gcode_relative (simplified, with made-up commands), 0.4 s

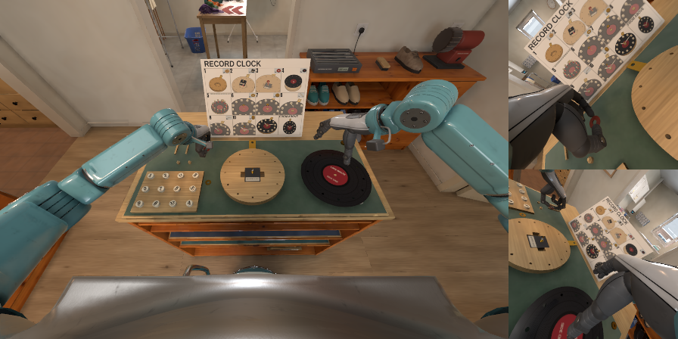R 464 -230 176, 0 0 -100, 86 51 0, 96, tips 15 -12 123, 21 106 124, 4 106 125. L 541 175 80, 0 0 -100, -100 10 0, 10, tips 17 -29 107, 18 -63 108, 6 -45 66. Base. Head 0 55. Camera 121 0 551, 57 0 -82, 0 -100 0

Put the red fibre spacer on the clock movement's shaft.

T2 G91 G1 X-36.9 Y-86.3 Z2.7 A0.1 B-0.1 C-4.5 S0.0
T2 M100 (index) -0.1 -1.2 0.4
T2 M100 (middle) 0.0 0.4 1.0
